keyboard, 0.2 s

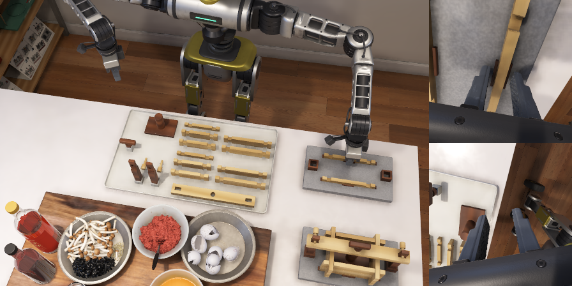R -396 1209 1009, 0 100 0, -26 0 96, 32. L 415 1390 750, 7 100 -1, 20 0 98, 28. Base. Camera 1432, -4 86 51, 100 4 0

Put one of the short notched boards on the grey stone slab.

L> r8
